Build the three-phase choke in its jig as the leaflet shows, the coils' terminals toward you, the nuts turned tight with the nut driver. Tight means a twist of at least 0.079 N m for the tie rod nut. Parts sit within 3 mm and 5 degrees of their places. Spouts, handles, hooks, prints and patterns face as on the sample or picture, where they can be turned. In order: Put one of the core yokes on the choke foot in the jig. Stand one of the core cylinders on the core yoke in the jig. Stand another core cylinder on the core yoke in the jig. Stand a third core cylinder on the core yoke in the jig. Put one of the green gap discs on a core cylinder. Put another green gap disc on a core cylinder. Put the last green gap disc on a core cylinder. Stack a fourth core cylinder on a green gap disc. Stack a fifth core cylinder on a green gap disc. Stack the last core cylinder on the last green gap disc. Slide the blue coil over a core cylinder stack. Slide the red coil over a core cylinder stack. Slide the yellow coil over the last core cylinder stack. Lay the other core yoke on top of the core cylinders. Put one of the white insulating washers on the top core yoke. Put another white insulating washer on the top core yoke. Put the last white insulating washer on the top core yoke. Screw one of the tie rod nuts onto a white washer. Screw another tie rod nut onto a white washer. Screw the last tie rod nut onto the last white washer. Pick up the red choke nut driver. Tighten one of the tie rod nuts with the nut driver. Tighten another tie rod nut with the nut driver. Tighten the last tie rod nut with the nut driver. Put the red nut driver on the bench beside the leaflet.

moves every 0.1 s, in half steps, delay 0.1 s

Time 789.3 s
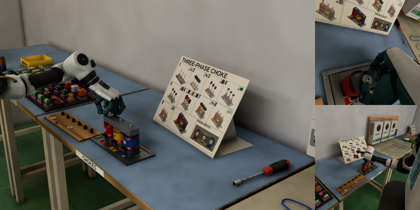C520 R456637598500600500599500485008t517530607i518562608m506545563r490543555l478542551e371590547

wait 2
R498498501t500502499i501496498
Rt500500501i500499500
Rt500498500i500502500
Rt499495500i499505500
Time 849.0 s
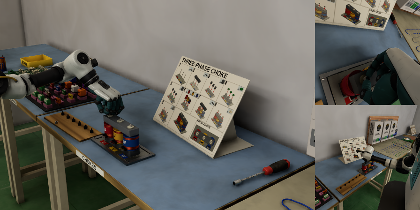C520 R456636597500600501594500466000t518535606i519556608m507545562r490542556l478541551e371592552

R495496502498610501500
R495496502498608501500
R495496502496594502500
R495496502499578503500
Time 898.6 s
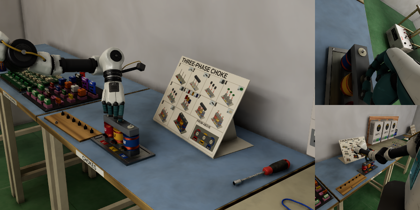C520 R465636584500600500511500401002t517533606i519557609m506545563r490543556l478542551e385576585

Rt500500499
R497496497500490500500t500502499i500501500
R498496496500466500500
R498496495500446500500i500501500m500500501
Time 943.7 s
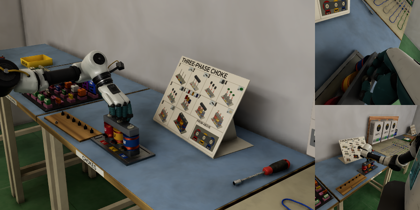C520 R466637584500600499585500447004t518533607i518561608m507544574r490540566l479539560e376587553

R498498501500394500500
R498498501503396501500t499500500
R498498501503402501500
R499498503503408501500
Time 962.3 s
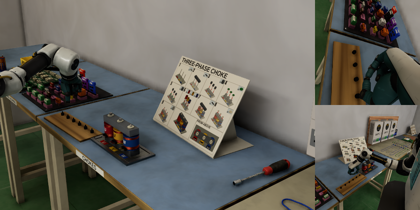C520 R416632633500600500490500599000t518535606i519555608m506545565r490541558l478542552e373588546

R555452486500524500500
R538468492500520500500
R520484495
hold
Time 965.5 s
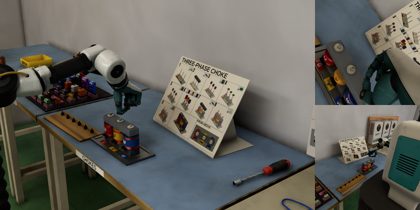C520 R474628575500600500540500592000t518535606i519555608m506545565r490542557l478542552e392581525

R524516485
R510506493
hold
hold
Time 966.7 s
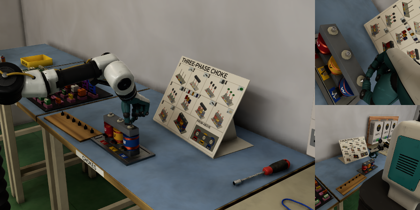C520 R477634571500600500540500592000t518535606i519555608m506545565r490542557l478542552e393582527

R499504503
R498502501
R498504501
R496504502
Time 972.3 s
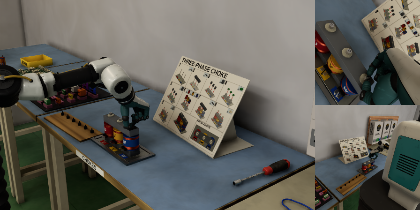C520 R477636571500600499541501591003t517534606i518561608m506543573r490540565l479539559e391583527

Rt501500500m500500501
hold
hold
hold
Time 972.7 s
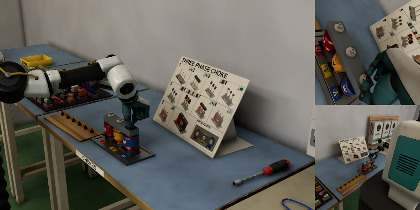C520 R477636571500600500531500595004t518533607i518561608m506543574r490540565l479539559e394582530

hold
R496496502
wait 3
Ri501495500r500500501
hold
Ri500495500
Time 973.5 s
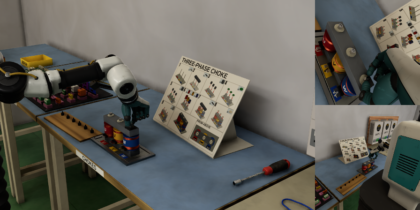C520 R477636571500600500531500595003t518533607i519558608m506543574r490540566l479539559e394582530

hold
Rt500503499i500499499r500500499
Rt500505498i501497498m500500497r500500497l500500498
R497496499500516500500l501500497
R497498497498548501500t500505498i500496498m500500497r500500497
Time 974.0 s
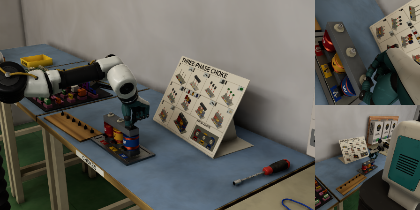C520 R477636571500600500531500595001t518534606i519556608m506543573r490540565l479539559e394582530

R497496497497572499500i500496498m500500497r500500497l501501497
R497496497499582498500m500500497
R497496497501584497500t501505498i501494498m500500497r500500497l500500498
R497496497502586499500i501494497m500500497r500500497l500500498
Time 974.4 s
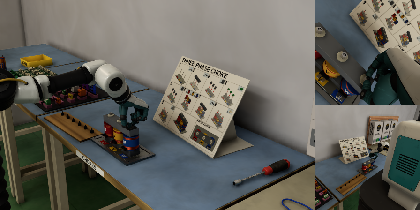C520 R477636571499600499569501572000t517535606i519556608m507543569r491540561l479540555e386586525

R497496497500590500500m500500497l500500498
R497496497497594499500m500500497r499501498l500501498
R495496498497596499500r499501498
R495496498499598498500m500501498l500501499
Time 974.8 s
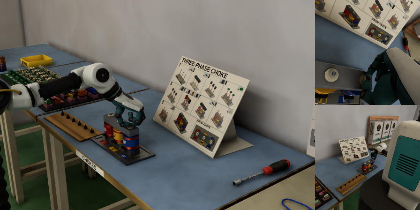C520 R476636570499600500600501508000t517535606i519555608m507543565r490541558l479540552e378597537

R495496498499598498500
R495496498497596499500m500501499r500501499l500501499
R496496500498596501500t501503498i501497498
R494496501498598501500t500502499i500498499m500500501r500501500l500500501
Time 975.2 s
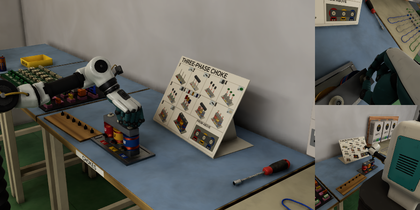C520 R475636570500600501586500449000t518535606i519555607m507544563r490541557l478541552e380599551

R494496501498596501500m500500502r500501501
R495496502497596499500m500500503r500500502l501499502
R495496502499594498500
R495496502500588500500
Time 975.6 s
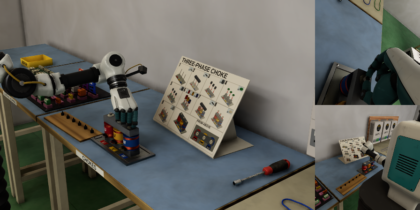C520 R475636570500600500533500406000t517534606i519555607m507544565r490542558l478541553e389593569

R496496502500580500500
R496496502500568500500
R496496500500544500500
hold
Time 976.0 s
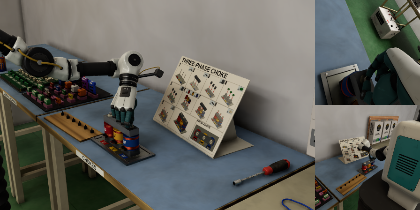C520 R474636571500600500476500403000t517534606i519555608m507544566r490542559l479541553e402578579

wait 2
Rt501502499i500499499
Rt500501500i500499500
Rt500498500i500502500
Rt500497501i500503500
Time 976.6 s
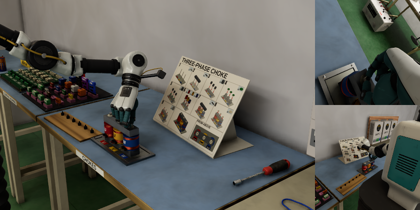C520 R474636571500600500469500405001t517534607i519555608m507544566r490542559l479541553e404575581

Rt500497500
hold
R498496501500488500500
R497494499500462500500t500502499i499502500m500499502r500500502l500500502
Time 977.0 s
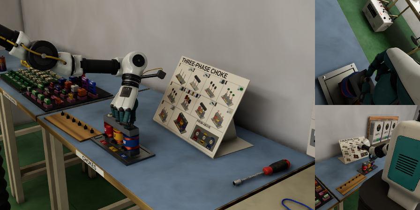C520 R474636571500600500469500405006t516531607i519558608m507545566r490542559l479541553e404575580

R496496500500440500500t501502500m500499505r500498503l500498503
R495496498500424500500t501502500m500500506r500498504
R498496496500414500500i500501500m500500504l501499503
R500496496500406500500t500501500r500500502
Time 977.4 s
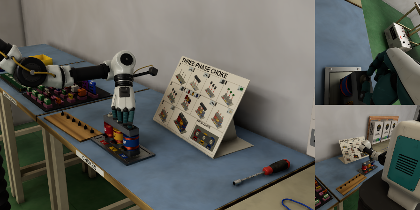C520 R475636570499600500522500403005t517532607i518560608m507544572r490540563l479539557e392590571

R501496497502404499500
R502498499502404499500t500502499r500501501
R502498499502404499500
R503496501500404500500r500500501
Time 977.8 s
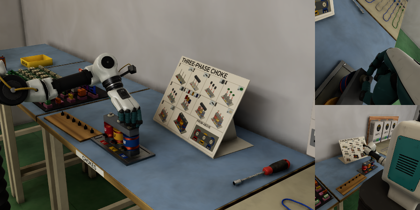C520 R475636570499600500574501433004t517533606i518561608m507543572r490540564l479539558e383598559

R503496501502404499500
R503496503502404499500
R502496504502402499500
R502496504502406499500
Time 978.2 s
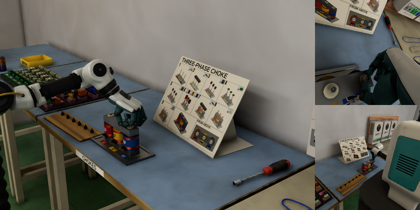C520 R476636570500600499600500506003t517534606i518561608m507543572r490540565l479539558e379596536

R502498504503408501500t500500501
R502496504503410501500t500499500m500500501l500500501
R502496504503412501500r500500501
R502496504501416502500m500500501l500500501
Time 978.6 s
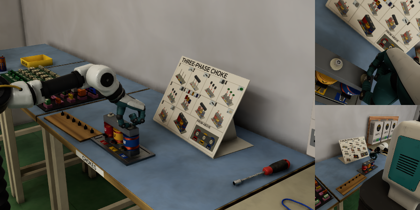C520 R476636571500600499581500559003t517533606i518561608m507543573r490540565l479539559e382590526

R500496504501418502500
R500494504503420501500m500500501r500500501
R498494505503446501500
R497494503502476499500
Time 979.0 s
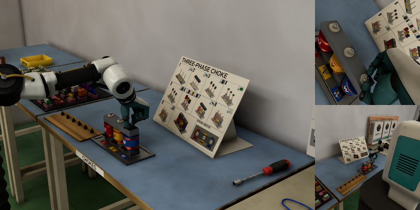C520 R477636571500600500536500593004t517533606i518561608m507543574r490540566l479539559e392583528

hold
R497496499
hold
Rt500504500i500496500
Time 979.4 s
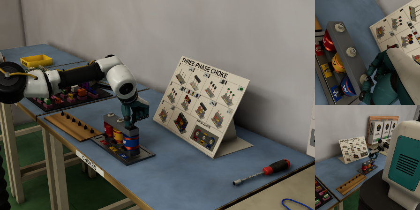C520 R477636571500600500531500595004t517533606i518561608m507543574r490540566l479539559e394582530

Rt500505500i500495500
hold
Rt500498500i500495500
Rt500500499i500498499
Rt501503498i501497498m500500498r500500498l500501499
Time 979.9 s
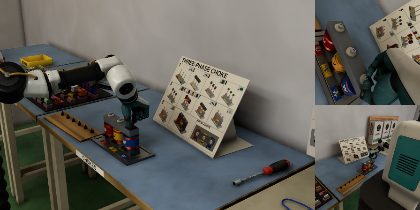C520 R477636571500600500531500595001t517534607i518556609m507543574r490540566l479539559e394582529

R498498501500504500500m500500497r500500497l501500497
R497498499498532501500t501503499m500500497l501500497
R497496497498562501500t500504499i500497499m500500497r500500497l501500497
R497496497500580500500m500500497r500500497
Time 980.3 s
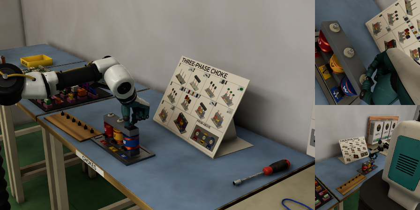C520 R477636571499600499546501589000t518535606i519556607m507543571r490540563l479539556e393583528

R497496497501582497500t500504498i500496498m500500497r500500497l500500498
R497498499499586498500t501505497i501495497m500500497r500500497l500500498
R497498499500588500500i501494497m500500497l500500498
R497496497500594500500t501505498m500500497r500501498l500501498
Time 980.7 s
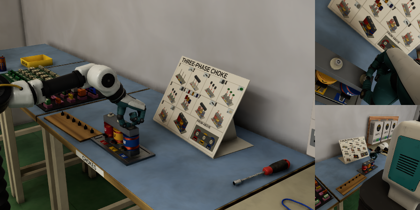C520 R476636571499600500588501548000t517536606i519556608m507544567r491540560l479539554e383589526

R497496497499596498500m500500497r499501498
R495496498497596499500m500501498l500501499
R495496498497598499500r500501498l500501499
R496496500498598501500
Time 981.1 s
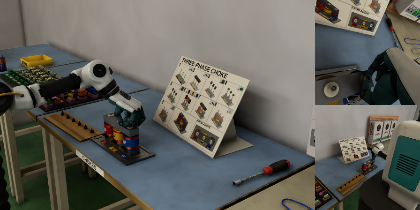C520 R476636570500600501598500482000t518536606i519556608m507544564r490541557l479541552e378597539

R496496500498598501500i501495497m500501499r500501499l500501499
R496496500498596501500r499502499
R494496501497596499500
R494496501497598499500i501495497
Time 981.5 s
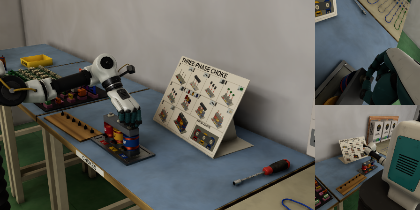C520 R475636570500600500556501417000t518535606i519555608m507545563r490543556l478542551e385596563

R495496502500596500500
R495496502500592500500
R496496502500584500500
R496496502498574501500
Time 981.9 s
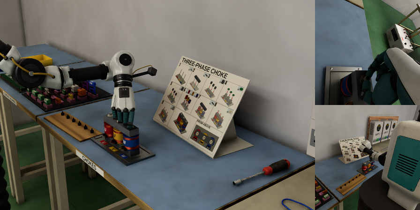C520 R474636571500600500501500400000t517535606i519555607m507545563r490543556l478542551e394588573

R496496500500558500500
R496494500500530500500
hold
hold
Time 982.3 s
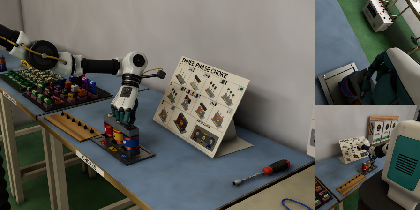C520 R474636571499600500468500405000t517535606i519555608m507545563r490543556l478542551e404575581

Rt501505498i501496498
Rt500502499i500498499
Rt500499500i500501500
Rt500497500i500503500
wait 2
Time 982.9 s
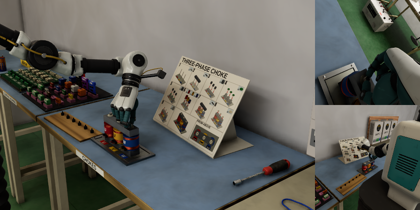C520 R474636571499600500469500405002t517533606i519557608m507545563r490543556l478542551e404575581

R496496500500498500500
R497496499500476500500
R497496499500450500500
R497498497500432500500
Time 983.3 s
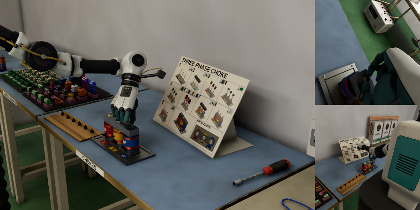C520 R475636571499600500475500403005t517532606i519558608m507545563r490543556l478542551e402577579

R498498496501418497500
R498498496502408499500
R499496498500404500500
R502496499500404500500
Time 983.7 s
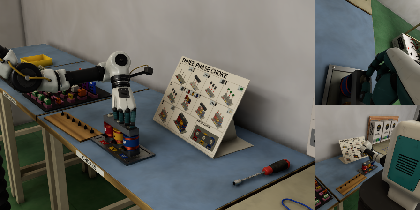C520 R475636570499600500531501405005t517532606i519558608m507545563r490543556l478542551e390592569

R502496499500404500500
R502496499502404499500t500502500i499502500m500499505r500498504l500498504
R501496502502402499500m500498507r500499504l500499503
R501496502502402499500m500498507r500499503l501497503
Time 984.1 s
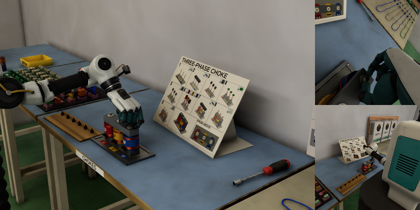C520 R475636570499600500584501447005t517532606i519559608m507545564r490542557l478541552e380599553

R503496503502404499500i500501500m500500504r500500502l501499503
R503498503502406499500r500500502
R502498504502408499500r500500502
R500496504501408502500r500500502l500500501
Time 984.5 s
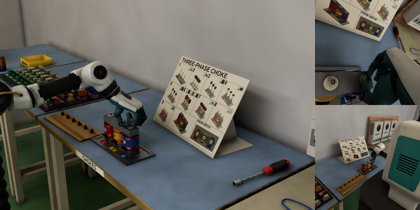C520 R476636570500600499599500514004t517533606i518561608m507544571r490541561l478539556e379595534

R502496504501410502500m499500501r500500502l500500502
R502496504503414501500m499500502r500500502
R502496504503416501500l501500502
R500496504501416502500m500500502r500499501
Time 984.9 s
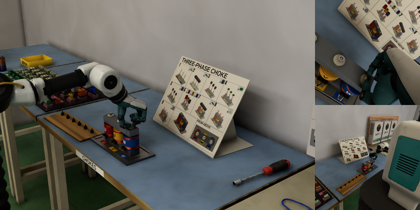C520 R476636571500600499571501571004t517534606i518561608m506544572r490541564l478539558e386587525

R498494505501430502500r500499501
R498494505503462501500
Rr500500501
hold
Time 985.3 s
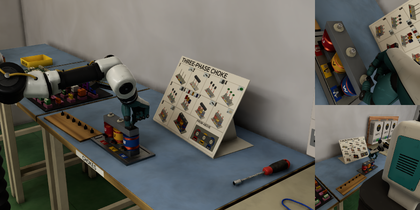C520 R477636572500600500532500595004t517533607i518561608m506543573r490540565l479539559e394582530

hold
Rt500500499i500495500m500500501
R497498499t500499500
Rt500499500i500495500
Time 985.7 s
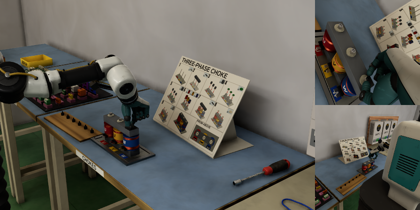C520 R477636571500600500532500595003t517533606i518560608m506543574r490541565l479539559e394582530

Ri501495500
Rt500501500i500499499
Rt501504498i501497497m500500498r500500499l500500499
Rt501506498i501496497m500500497r500500497l500500497
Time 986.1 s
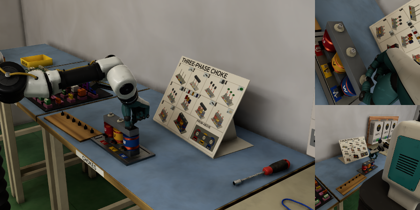C520 R477636571500600500532500595001t517533606i519556608m506543574r490541565l479539559e394582530

Rt501504498m500500497l501500497
R497496499500514500500m500500497r500500497
R497496499499546498500t500503499i500495498m500500497r500500497l501501498
R497496497499572498500m500500497l500500498
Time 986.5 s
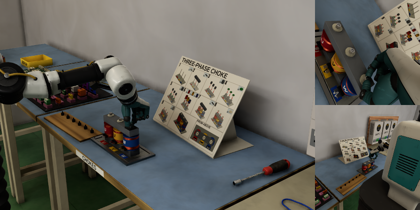C520 R477636571499600500539500592000t518535605i519555607m506543570r490540562l479539556e394582529

R495494498500582500500t500504499i501495498m500500497r500500497l500500498
R495496498500584500500t500505498i501494497m500500497l500500498
R497498497500586500500m500500497r500501497l500501498
R495498498499592498500m500500497l500501498
